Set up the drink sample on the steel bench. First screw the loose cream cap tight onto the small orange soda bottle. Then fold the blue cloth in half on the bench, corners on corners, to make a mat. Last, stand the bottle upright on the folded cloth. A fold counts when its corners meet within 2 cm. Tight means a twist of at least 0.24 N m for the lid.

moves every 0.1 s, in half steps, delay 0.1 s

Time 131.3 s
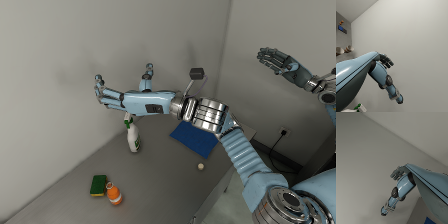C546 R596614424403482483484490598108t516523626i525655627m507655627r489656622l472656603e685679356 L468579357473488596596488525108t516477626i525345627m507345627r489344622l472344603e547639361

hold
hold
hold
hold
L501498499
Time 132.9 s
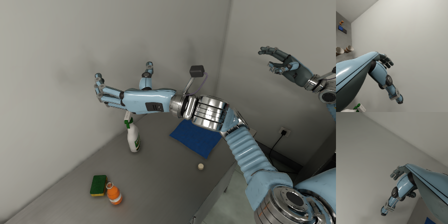C546 R596614424403482483484490598108t516523626i526655627m507655627r490563573l479560567e685678356 L468579357473488596596488526108t516477626i525345627m507345627r489344622l472344603e549638361

R486488486493490510500t500499500l501500497
R479484479490484516500e499494507
R474478472485476521500e500490508
R471470466481470529500e494492511
R468466461475466531500e493492513
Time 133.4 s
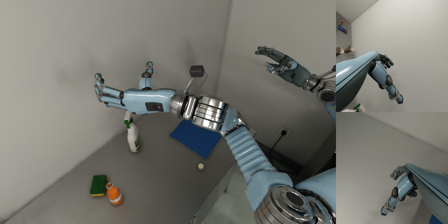C546 R591609418410466471470497595108t516523626i526655627m507655627r491563571l479561563e684677358 L468579357473488596596488526108t516477626i525345627m507345627r489344622l472344603e549638361

R470462459469462534500e492492514
R471456458464458540500e490490516
R473454459457452542500e489488517
R477454464450448543500e488486519
R481456471443448545500e486486520
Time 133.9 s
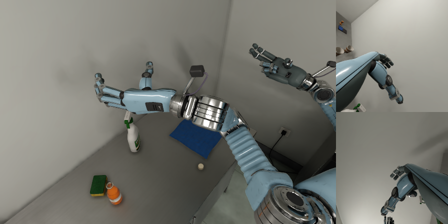C546 R584595407446425461433510573108t516523626i526655627m507655627r491563571l479561563e680674363 L468579357473488596596488526108t516477626i525345627m507345627r489344622l472344603e549638361

R483458480436446543500e485486521
R482464493428442542500e483484523
R479474505424442541500e482482521
R473488516418442538500e483480520
R466502526411444534500e482480521
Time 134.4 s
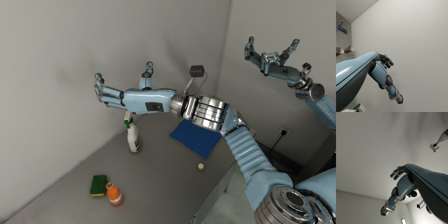C546 R581585407495401509402507520108t516523626i526655627m507655627r491563571l479561563e675670369 L468579357473488596596488526108t516477626i525345627m507345627r489344622l472344603e549638361

R458518532401442532500e482476524
R444540538396444527500e482474524
R438558532397450520500e482474521
R434572522397456514500
R431588511398462507500
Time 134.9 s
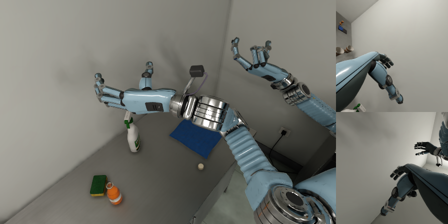C546 R567597419493448585406475477108t516523626i526655627m507655627r491563571l479561563e669664375 L468579357473488596596488526108t516477626i525345627m507345627r489344622l472344603e549638362

R431602500400466503500
R436610485401472498500
R444614471404478493500e489470517
R454616458406482487500e490466519
R465614447413486483500e490470516
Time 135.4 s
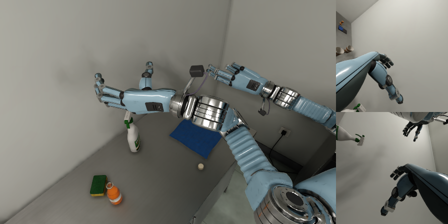C546 R548632416469538587411456488108t516523626i526655627m507655627r491563571l479561563e665658379 L468579357473488596596488526108t516477626i525345627m507345627r489344622l472344603e549638361

R475608440419490480500e489474514
R488598435426494478500e489476511
R498588434435498475500e490478510
R506574436443500475500e490478510
R511564440449500475500e492482509
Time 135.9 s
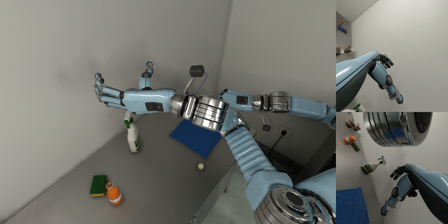C546 R544662397479590537404474510108t516523626i526655627m507655627r491563571l479561563e661652382 L468579357473488596596488526108t516477626i525345627m507345627r489344622l472344603e549638361

R513552446457500478500e490484507
R515542453466502481500e494488506
R514532463473502485500e496490504
R510520473480500489500
R508512483487500490500
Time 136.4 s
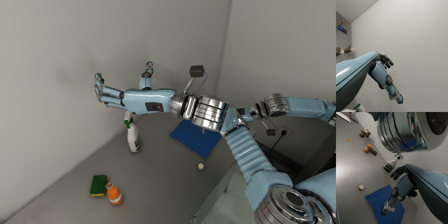C546 R549676382497600504401496517108t516523626i526655627m507655627r491563571l479561563e660649383 L468579357473488596596488526108t516477626i525345627m507345627r489344622l472344603e549638362

R504504490
hold
hold
hold
Le480514495
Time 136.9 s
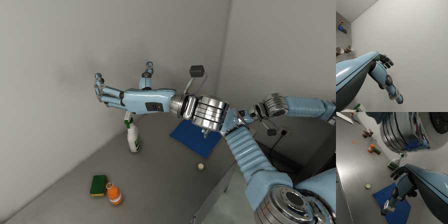C546 R550677380500600500401500517108t516523626i526655627m507655627r491563571l479561563e659649384 L468579357473488596596488526108t516477626i525345627m507345627r489344622l472344603e549638362

R500500500 Le439540480
L499498499e408554466
Le399552455
Le399544446
Le399534438
